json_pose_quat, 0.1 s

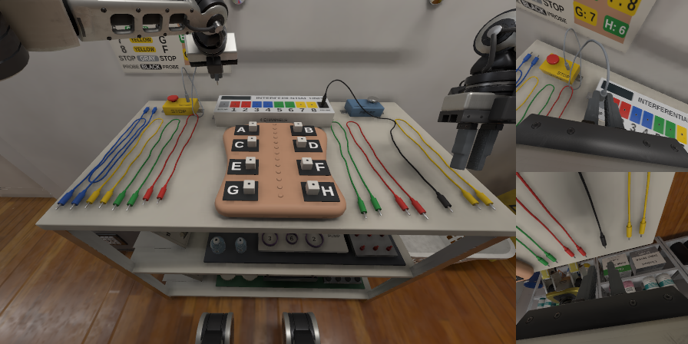R 379 -396 101, -51 3 -86, -6 -100 0, 20. L 688 117 159, 68 13 -72, 19 -98 0, 11. Base. Head 0 46. Camera 121 0 344, 70 0 -72, 0 -100 0
{"right": {"position": [0.379, -0.396, 0.101], "rotation": [0.009, -0.963, 0.029, 0.266], "gripper": 0.020}, "left": {"position": [0.688, 0.117, 0.159], "rotation": [0.036, -0.924, -0.089, -0.369], "gripper": 0.011}, "base": [0.000, 0.000, 0.000], "head": [-0.001, 0.801]}

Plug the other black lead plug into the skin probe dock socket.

{"right": {"position": [0.370, -0.403, 0.076], "rotation": [0.008, -0.945, 0.024, 0.325]}, "left": {"position": [0.698, 0.113, 0.130], "rotation": [0.038, -0.905, -0.087, -0.416], "gripper": 0.000}}
